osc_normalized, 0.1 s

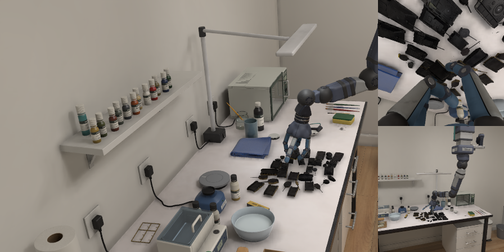R -230 357 823, -12 19 -97, -99 3 13, 70, tips 0 28 101, 23 1 151, 0 114 129, -22 0 151. Base. Camera -1880 -105 1731, 80 46 -40, 45 -89 -13

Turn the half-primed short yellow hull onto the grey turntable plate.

[0.019, 0.042, 0.103, 0.081, 0.097, -0.124, 0.07, 0.000, 0.000, 0.000, 0.000, 0.000, 0.000, 0.000, 0.000, 0.000, 0.000, 0.000, 0.000, 0.000, 0.000, 0.000]
